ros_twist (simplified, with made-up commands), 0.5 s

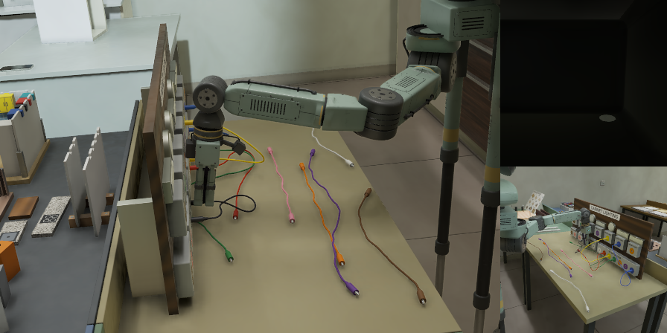R 842 231 62, 16 0 -99, -2 -100 0, 11. Base. Camera 836 1567 723, -7 -91 -41, -99 11 -7

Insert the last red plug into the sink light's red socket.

twist: {linear: {x: -0.001, y: 0.000, z: 0.001}, angular: {x: 0.00, y: 0.01, z: 0.00}}
gripper: {position: 0.022}
cmd_vel: {linear: {x: -0.001, y: 0.000}, angular: {z: 0.001}}
